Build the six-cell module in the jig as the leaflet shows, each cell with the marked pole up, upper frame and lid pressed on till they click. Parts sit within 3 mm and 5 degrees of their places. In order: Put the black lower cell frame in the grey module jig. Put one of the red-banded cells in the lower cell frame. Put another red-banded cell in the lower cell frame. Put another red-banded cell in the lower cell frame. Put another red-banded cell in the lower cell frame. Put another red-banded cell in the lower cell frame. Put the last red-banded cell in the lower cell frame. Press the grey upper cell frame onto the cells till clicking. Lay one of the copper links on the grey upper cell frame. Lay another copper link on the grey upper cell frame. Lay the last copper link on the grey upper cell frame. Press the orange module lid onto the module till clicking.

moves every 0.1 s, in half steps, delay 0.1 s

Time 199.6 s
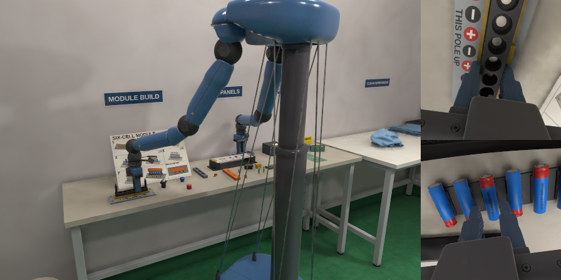C515 R550655748500600500584500554024e574575675 L403658599501600500455500589028e473569574

L500506500
L503498499
hold
hold
hold
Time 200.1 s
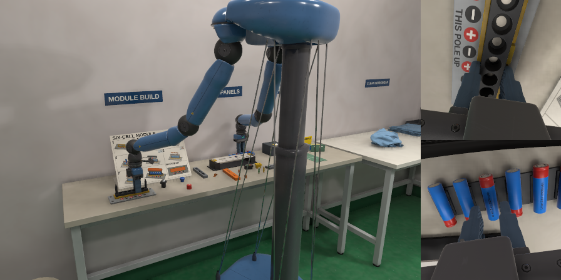C515 R550655748500600500584500554024e574575675 L403659599500600500455500589028e473569575

L500498500
hold
R500502500
R500508500
R500514500
R502522501
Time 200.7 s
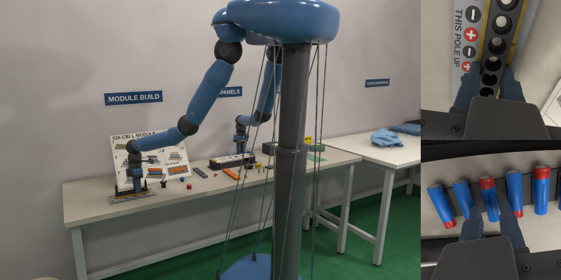C515 R550656748500600500584500554024e574575675 L403659599501600500455500589028e472569575

R502526501
R500520500
R500510500500502500490 L500500500500500500512
hold
L500498500
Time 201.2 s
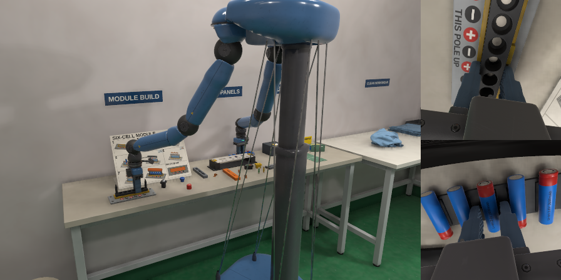C515 R550661748500600500585500553024e573574677 L403659599501600500455500589028e472569575

hold
hold
hold
L500496500
R500494500500500500496 L500488500
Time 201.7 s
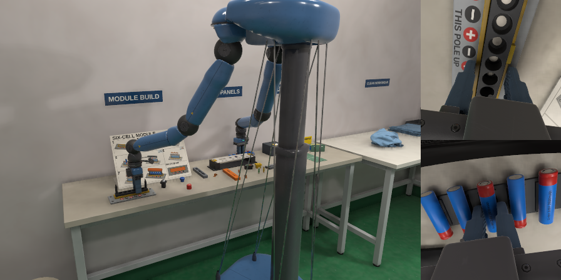C515 R550661748500600500585500553017e573574677 L403659599501600500455500589040e472569575

R500484500 L500474500
R498472496503498499500 L503454499
R490464491509492501500 L504440501502500501500
R472464474523480501500 L508436506506500499500
R453464459540466501500 L519444518512502496492
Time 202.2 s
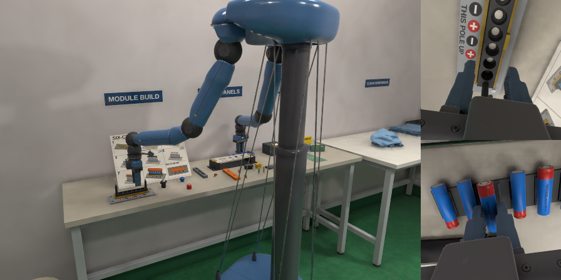C515 R548655747499600505582498557017e574576673 L404648599500600501455499589040e477571573

R431466441555454501500 L537460535523506494500
R417466430565448503500 L555476551536510490500
R412466423568444503500 L567486565542512488500
R412466423568444503500 L574492572548512486500
R411468421565444503500 L578494574548512486500
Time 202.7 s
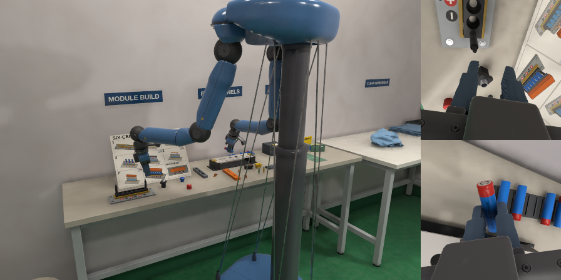C515 R528646729485583554551459576017e586581641 L417639612509595529461476589032e486576570

R412472416560444504500 L573492571547512488500
R415476416553448504500 L566494564544510489500
R417480415548452504500 L560494558541510489500
R418482411548452504500 L561494556538510490500
R417484405548450504500 L561492556538510490500
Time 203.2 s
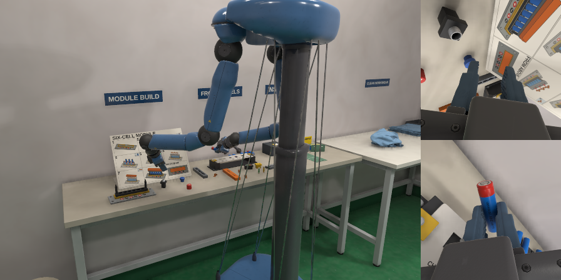C515 R505638707452547574519423561017e601579635 L435637629523575562466446577032e495579567

R415486401547450503500 L566490559542510488500
R412486397547450503500 L568488563545510487500
R415486397547450503500 L573488564547512488500
R422486401545452501500 L574488565548512489500
R439490423535462502500 L576486563549512488500
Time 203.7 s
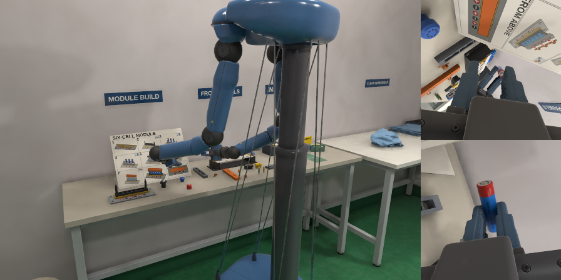C515 R483634681421515559500403525017e597580642 L454635646538541583466423554032e499579567

R460496449523476501500 L572486561548512486500
R480498472512486501500 L557488548536510490500
R492498490 L538492530523506494500
L519496515514504497500
R500500500
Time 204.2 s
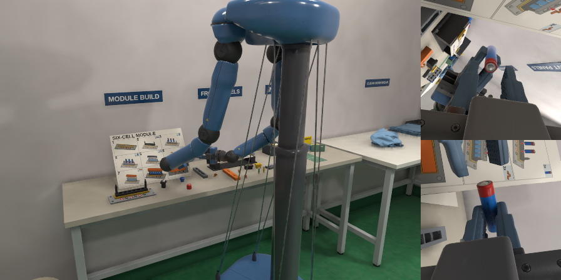C515 R475633671412506547498401510017e591581643 L469632659547508588462412529032e495578572

hold
L501500498
hold
L504500505
L507500512
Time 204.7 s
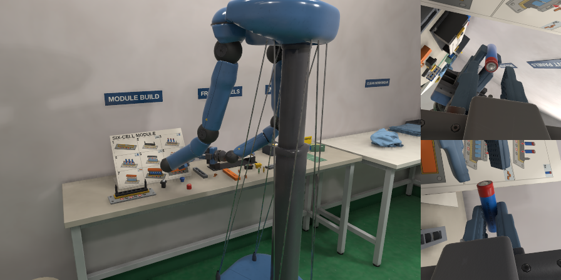C515 R475633671412506547498401510017e591581643 L470632659547507588462412528032e494578573

L511500519
L514502526499500502500
L512502522
L507500514500500500482
hold
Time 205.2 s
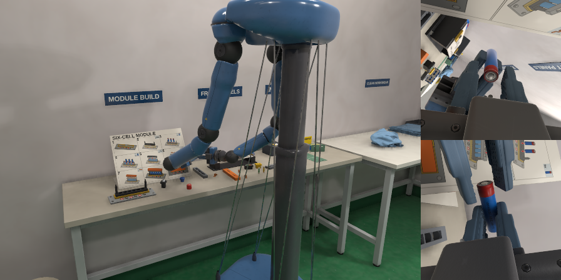C515 R475633671412506547498401510017e591581643 L472632664548508588463412528032e495577575

hold
hold
hold
hold
R500500500500500500515
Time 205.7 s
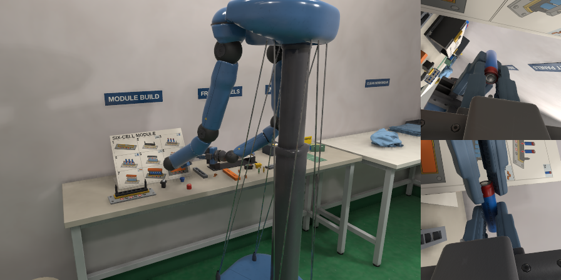C515 R475633671412506547498401510017e591581643 L473632665547508588462412528017e495577576

hold
L502500501500500500496
hold
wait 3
R507498497 L497498501
R513498495 L494498501
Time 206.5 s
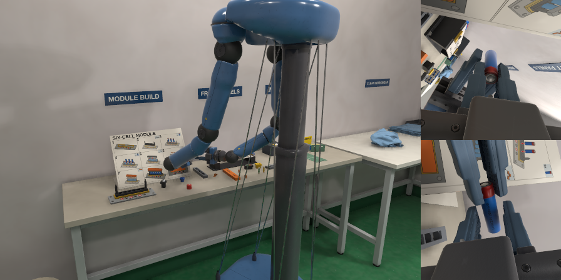C515 R475633671412506547498401510032e591581643 L473632665547508588462412528017e495577576

R523498494500502500500 L486500500497498501500
R534498496496506499493 L476500496493498503500
R551502520485518497500 L454498476482496505500
R565504554475530498500 L430498450468492508500
R576506580465542498500 L413498429459488511500
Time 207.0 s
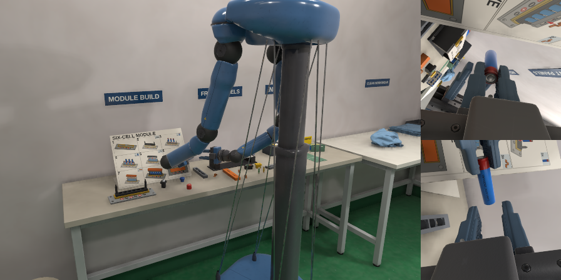C515 R481633671414508550498401513030e598580643 L468632664546512588463413532017e494577575

R585510596456550497500 L406496417453488512500
R588512603455554496500 L402496412451486512500
R588512603455554496500 L400496413451486512500
R589512601455554496500 L398496412451488512500
R588512598453554497500 L396494411451488512500
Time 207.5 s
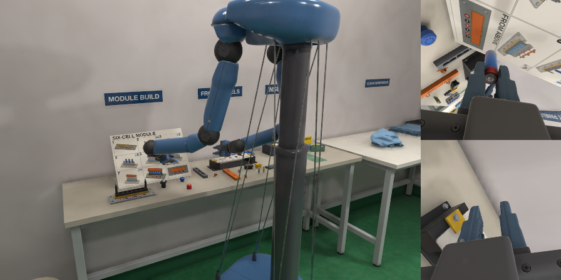C515 R503635694441534574508412547025e608578638 L444631643533551579466428561017e494578568

R589516597452554496500 L397494409451486512500
R589516594452552496500 L399494407449488514500
R587518593451550498500 L400492408449488514500
R587520590450548500500 L400490408451488512500
R587522590448546501500 L400490406449488511500
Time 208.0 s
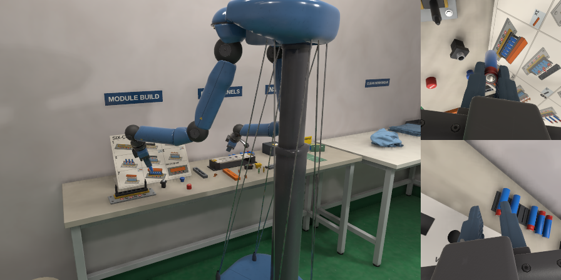C515 R530640722482572567539443572025e598579630 L413630616515587546464461585017e482574569

R586524587446546502500 L399488407449488511500
R584524586446544502500 L408490414453488512500
R584522586446544502500 L422494426461490512500
R580522581447542503500 L449504451473494508500
R573522574452540504500 L475512476485498504500
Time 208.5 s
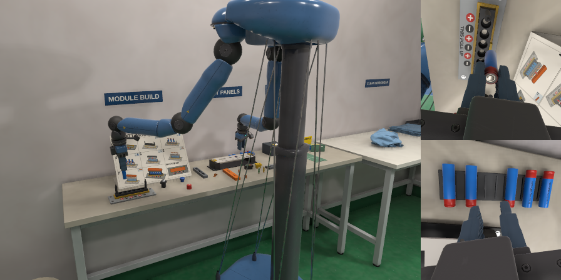C515 R552647745499596527571481568025e580580655 L388628592502600507456495590017e465565571

R555522551467528502500 L493516493
R531524528483516500500 L498512499
R513524509493506500500
R502516501 L499502497
R499508497
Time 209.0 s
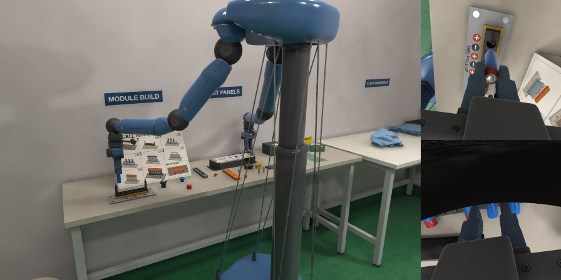C515 R565654757500600500584500554025e578572681 L385630589500600500455500589017e462562572

R500504500 L500500500
hold
hold
hold
hold
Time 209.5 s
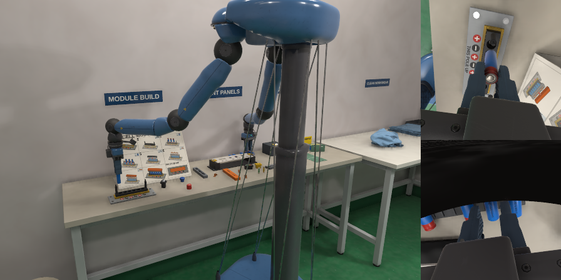C515 R564655757500600501584500554025e578572682 L384631589500600500455500589017e462562572

R501500498 L502506501
R500506500 L502514501
R500514500500502500500 L502530501
R500518500 L502544501
R500518500 L502548501
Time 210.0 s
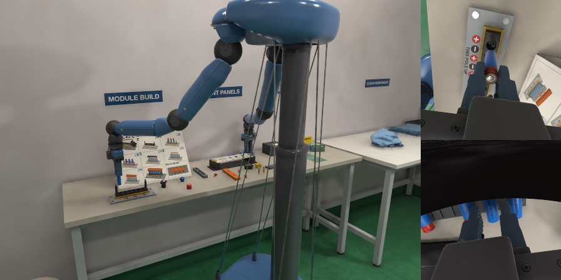C515 R565657757500600500585500553025e578572682 L385634589500600500455500589017e461562572

R500518500 L500546500
R500514500 L500536500
R500508500 L500524500
R500504500 L501518498
L501516498
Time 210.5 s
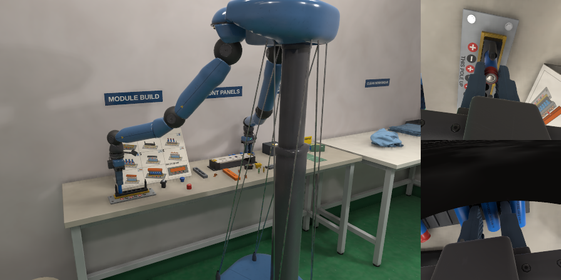C515 R564661757500600500585500553025e577571684 L385645590500600500455500589017e458559573

L500512500
L500508500
hold
hold
hold
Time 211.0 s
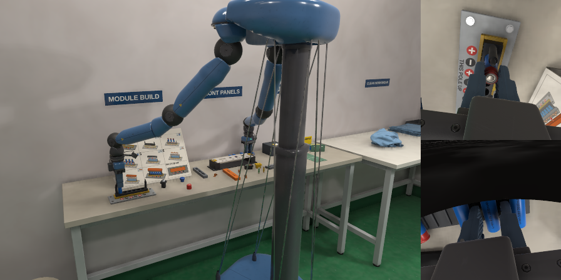C515 R564661757500600501585500553025e577571685 L385648589500600500455500589017e456557573

R498498499498500499489 L500504500500500500513
hold
R500500500500500500500
hold
L500500500
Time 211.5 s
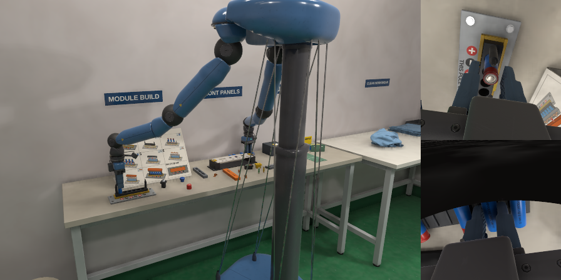C515 R564661757500600500585500553017e577571685 L385649589500600500455500589030e456557573

hold
R500496500500500500496 L501494498
R500490500 L500490500
R498480499 L502482501
R496468495503498499500 L505470503501502498500
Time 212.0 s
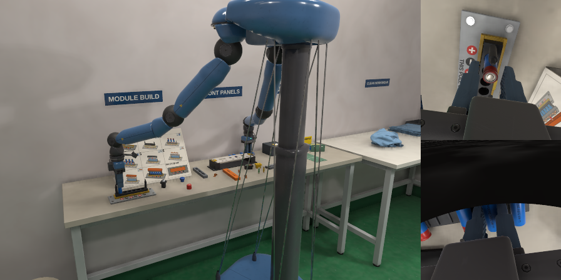C515 R564660757500600500585500553017e577571684 L385647590500600500455500589030e457558573

R484462484514490497500 L517466514506506499503
R465462466528480495500 L536474532516510498500
R445466449543472490500 L562484551527516496500
R428466435555464486500 L583492570535522495500
R418464425562458487500 L594498583538526494500
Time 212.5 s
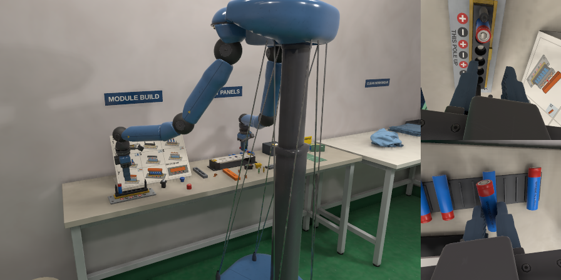C515 R555650749504597525574480564017e578579664 L395640598503599515464487592033e467566571

R414466423561454488500 L598498588541528494500
R413470422559452491500 L598496588542528495500
R411474418557452495500 L600496587542528495500
R408478414554450498500 L600496587541528494500
R405482412551448503500 L599494586541528494500
